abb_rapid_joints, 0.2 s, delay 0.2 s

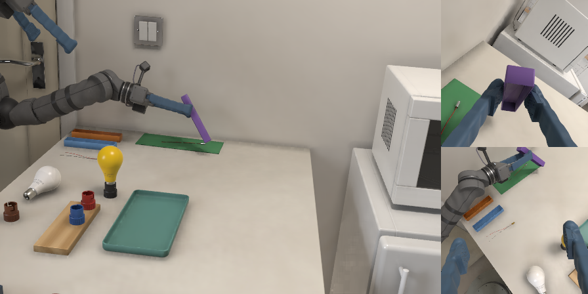R joints 79 51 -46 139 -124 101 7, 419 -92 356, 44 52 -73, 75 -66 -3, 124. L joints 18 4 -10 99 12 -44 -136, 732 170 125, 97 -12 -20, -3 -91 42, 29. Camera 743 -1368 597, 6 93 -35, 100 -4 7
T_ROB_R: MoveAbsJ [79.3,50.8,-46.0,138.8,-124.0,100.8,7.1], vmax, fine, tool0;
T_ROB_R: g_MoveTo 124.0;
T_ROB_L: MoveAbsJ [18.1,4.1,-10.3,99.0,11.6,-44.1,-136.3], vmax, fine, tool0;
T_ROB_L: g_MoveTo 28.5;

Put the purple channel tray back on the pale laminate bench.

T_ROB_L: MoveAbsJ [15.3,3.2,-7.9,103.0,38.7,-44.2,-122.8], vmax, fine, tool0;
T_ROB_L: g_MoveTo 0.2;
